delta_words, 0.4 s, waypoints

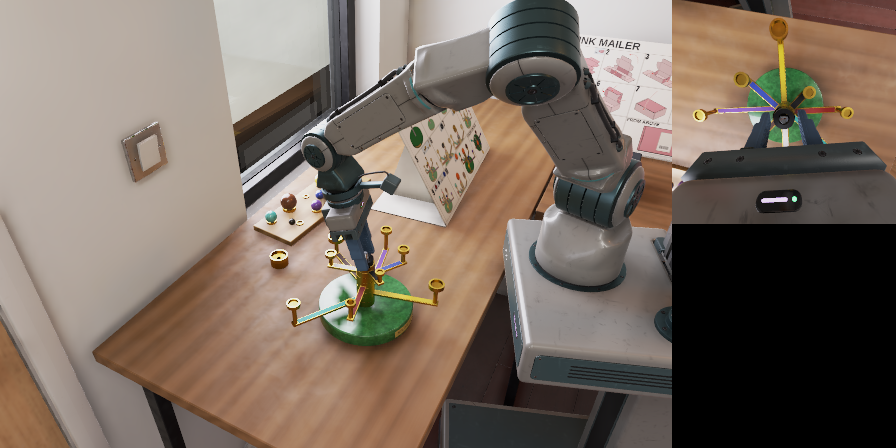R 31 618 767, 25 97 -7, -27 0 -96, 39. Base. Camera 758, -2 58 81, 100 3 0

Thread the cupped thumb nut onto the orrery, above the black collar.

R left 1 up 14 away 1 tipaway 0 B500500500
